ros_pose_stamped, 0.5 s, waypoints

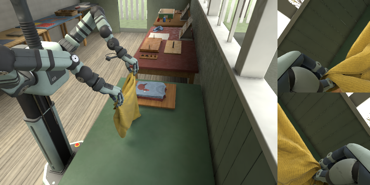R 523 -127 1112, 17 3 -99, 97 17 17, 0, tips 12 35 105, 18 49 106, 3 47 108, -10 38 103. L 531 137 1124, 17 -2 -99, -97 19 -17, 0, tips 15 -33 104, 18 -46 106, 3 -41 106, -10 -38 102. Base. Camera 765 -716 1610, -19 80 -58, 98 22 -2
right_pose: {position: {x: 0.5232, y: -0.1273, z: 1.1119}, orientation: {x: 0.640, y: 0.763, z: 0.065, w: 0.055}}
right_gripper: {position: 0.0003}
right_thumb: {thumb_x: 0.0125, thumb_y: 0.0349, thumb_z: 0.1053}
right_index: {index_x: 0.0181, index_y: 0.0487, index_z: 0.1062}
right_middle: {middle_x: 0.0031, middle_y: 0.0469, middle_z: 0.1076}
right_ring: {ring_x: -0.0104, ring_y: 0.0378, ring_z: 0.1027}
left_pose: {position: {x: 0.5312, y: 0.1373, z: 1.1239}, orientation: {x: -0.632, y: 0.770, z: -0.064, w: 0.058}}
left_gripper: {position: 0.0000}
left_thumb: {thumb_x: 0.0146, thumb_y: -0.0331, thumb_z: 0.1044}
left_index: {index_x: 0.0180, index_y: -0.0456, index_z: 0.1064}
left_middle: {middle_x: 0.0028, middle_y: -0.0413, middle_z: 0.1060}
left_ring: {ring_x: -0.0104, ring_y: -0.0385, ring_z: 0.1025}
base: {forward: 0.0000, left: 0.0000, turn_left: 0.000}

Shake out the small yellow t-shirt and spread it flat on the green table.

right_pose: {position: {x: 0.5227, y: -0.1910, z: 1.0471}, orientation: {x: 0.648, y: 0.759, z: 0.049, w: 0.041}}
right_gripper: {position: 0.0000}
right_thumb: {thumb_x: 0.0184, thumb_y: 0.0740, thumb_z: 0.0810}
right_index: {index_x: 0.0164, index_y: 0.0255, index_z: 0.0939}
right_middle: {middle_x: 0.0044, middle_y: 0.0297, middle_z: 0.0979}
right_ring: {ring_x: -0.0104, ring_y: 0.0377, ring_z: 0.1026}
left_pose: {position: {x: 0.5281, y: 0.0697, z: 1.0573}, orientation: {x: -0.615, y: 0.786, z: -0.047, w: 0.039}}
left_thumb: {thumb_x: 0.0178, thumb_y: -0.0694, thumb_z: 0.0823}
left_index: {index_x: 0.0154, index_y: -0.0208, index_z: 0.0931}
left_middle: {middle_x: 0.0048, middle_y: -0.0289, middle_z: 0.0987}
left_ring: {ring_x: -0.0104, ring_y: -0.0387, ring_z: 0.1024}
